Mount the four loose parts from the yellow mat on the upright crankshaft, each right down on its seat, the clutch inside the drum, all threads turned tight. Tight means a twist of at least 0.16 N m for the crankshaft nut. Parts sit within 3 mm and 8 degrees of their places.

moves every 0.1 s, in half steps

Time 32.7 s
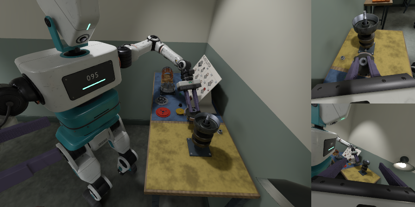C538 R444563301576507565565486425128e362621285 L555629401521572434405500469031e494568502

L502394486496484498500e487506505
L503394486498484499500e500504500
L502396486498484499500
L502396486498484499500
L502404479498484499500
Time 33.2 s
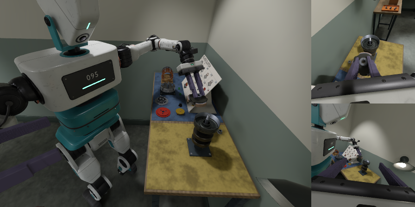C538 R444564301576507565565486425128e362621286 L555602397532572438411500454031e495569502

L504418465496486498500
L507442445496486498500
L510464427498484499500
L511482414498484499500
L511492405497484501500
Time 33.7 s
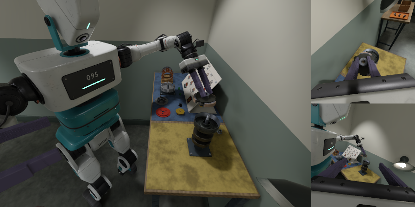C538 R444564300576507565565486425128e362621286 L558591379541571443419500442031e511565489

L508500411497486501500e564476422
L507504425498488499500e549480432
L505504450499492497500
L502506473500496500500
L502504490
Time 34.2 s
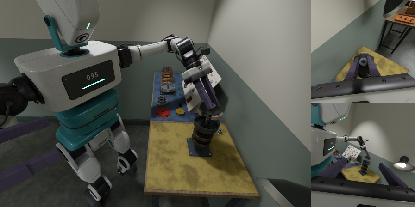C538 R444564300576507565565486425128e362621286 L559593363545571447424500435031e523562473

hold
L497498501498500499500
hold
L499496502
L499496502500500500500
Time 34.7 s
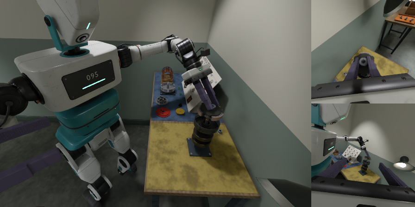C538 R444564300576507565565486425128e362621286 L559594363545571446424499435031e524562473

L497500501504500502500
L498506499
L500512500502500501500
L499518502
L497520501
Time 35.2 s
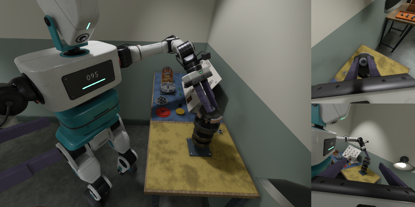C538 R444564301576507565565486425128e362621286 L559598363544573448424500435031e524562472

L497522501
L497522501
L497524501
L500526500
L499524502
